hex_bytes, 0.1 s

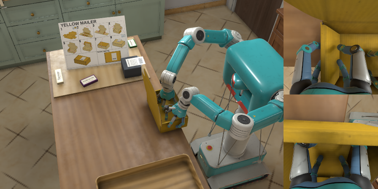R 121 1314 1137, -1 100 0, 90 1 -43, 68, tips 0 -39 123, 40 0 123, 0 42 123, -40 0 123. L 138 1280 977, -40 91 -13, -82 -30 49, 53, tips 0 31 123, 36 0 124, 0 -36 123, -33 0 124. Base. Camera 1329, -1 73 68, 100 2 0

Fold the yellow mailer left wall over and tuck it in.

8008008008008008007998008008007F38008028008008008008008008058008028008008009DD8007EB7FB800800800800800800800800800800800800
